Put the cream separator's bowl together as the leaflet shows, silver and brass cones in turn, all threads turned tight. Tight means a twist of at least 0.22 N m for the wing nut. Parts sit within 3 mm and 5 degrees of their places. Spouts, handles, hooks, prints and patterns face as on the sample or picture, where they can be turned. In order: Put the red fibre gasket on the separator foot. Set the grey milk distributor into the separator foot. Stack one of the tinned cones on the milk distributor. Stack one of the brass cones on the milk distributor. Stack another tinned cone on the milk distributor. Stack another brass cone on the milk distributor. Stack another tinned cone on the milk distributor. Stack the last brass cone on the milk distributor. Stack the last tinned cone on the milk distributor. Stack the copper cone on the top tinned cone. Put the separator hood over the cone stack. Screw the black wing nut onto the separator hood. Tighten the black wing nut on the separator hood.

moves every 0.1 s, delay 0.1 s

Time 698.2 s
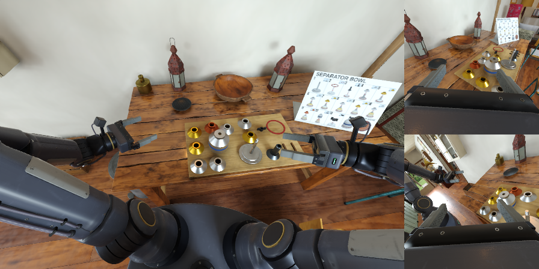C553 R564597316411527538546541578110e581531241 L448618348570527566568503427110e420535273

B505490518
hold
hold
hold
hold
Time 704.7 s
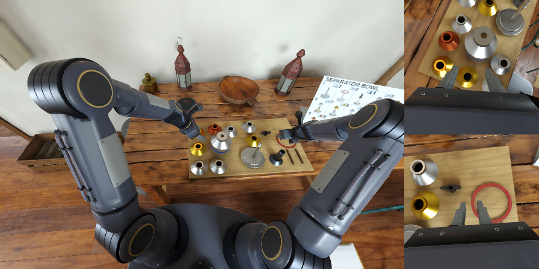C553 R611672376496586551600500508024e596559301 L501648361548586520538500408060e449539303

R499522504
R499515503
R499507501
hold
hold
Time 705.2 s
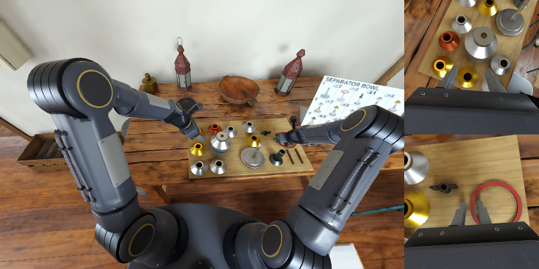C553 R610682378496586550600500508024e600567305 L501648361547586520538500408060e449539303

R500499499500500500476
hold
hold
hold
hold
hold
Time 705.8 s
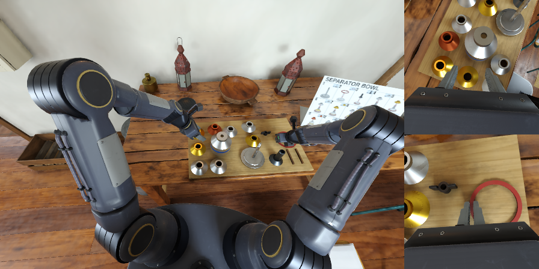C553 R611682378496586550600500508007e600567305 L501648361547586520538500408060e449539303

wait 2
R495487497500499500500
R490474494500497500500
R480463488500495500500
R472460482500494500500
R466459479500494500500
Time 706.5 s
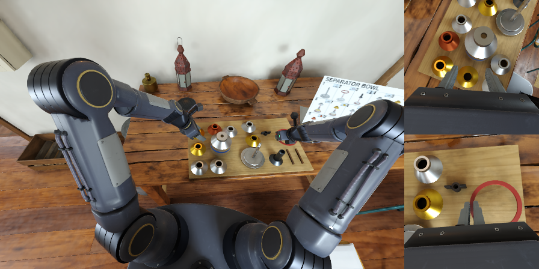C553 R605671375494586550599500513007e596560301 L501648361547586520538500408060e449539303

R464461477500494500500
R463463477500494500500
R462464477499494500500
R461466476499493500500
R460469475500493500500
